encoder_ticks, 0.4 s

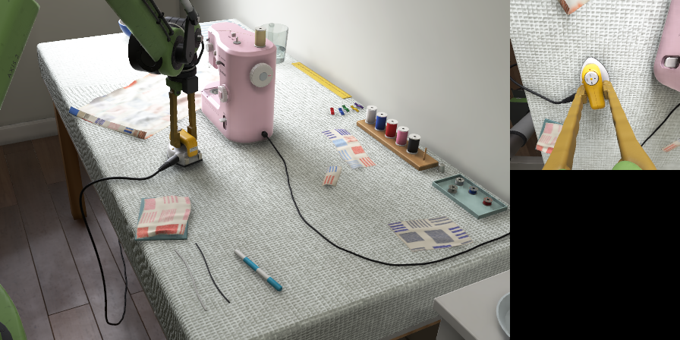R joints -46 47 135 0 90 -58, 598 571 61, -1 0 -100, 97 24 0, 30. Torso joints 233. Camera 174 -640 753, 39 76 -52, 90 -44 2
1525,2585,3581,2043,3067,1386,30,233

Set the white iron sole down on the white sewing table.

1525,2591,3587,2044,3067,1388,0,233
